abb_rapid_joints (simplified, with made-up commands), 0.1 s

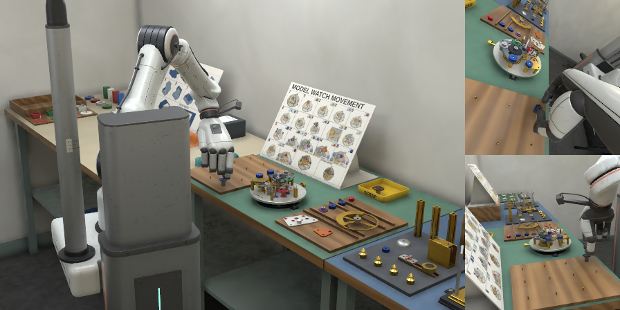R joints 42 34 93 -50 98 122, 372 -398 44, 4 0 -100, -99 9 -4, 9, tips 24 45 155, 25 88 157, 9 62 105, -14 57 94, -30 55 84. Torso joints 519. Base. Camera -1591 372 872, 87 -36 -34, -38 -92 0
MoveAbsJ [41.7,34.4,93.0,-49.9,98.3,121.5], v10, fine, tool0;
g_MoveTo 8.6;
Set_thumb [23.9,45.1,155.0];
Set_index [24.8,88.0,156.7];
Set_middle [9.2,62.0,104.9];
Set_ring [-14.2,57.0,94.0];
Set_little [-30.1,55.4,84.3];
Set_torso [519.2];
Set_base [0.0,0.0,0.0];

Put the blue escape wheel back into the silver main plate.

MoveAbsJ [41.8,34.9,93.6,-49.0,96.4,122.8], v80, fine, tool0;
g_MoveTo 9.0;
Set_thumb [24.0,45.1,155.0];
Set_index [24.7,88.0,156.4];
Set_middle [8.8,62.5,104.9];
Set_ring [-14.2,57.1,94.0];
Set_little [-29.6,55.3,84.3];
Set_base [0.1,0.0,0.0];
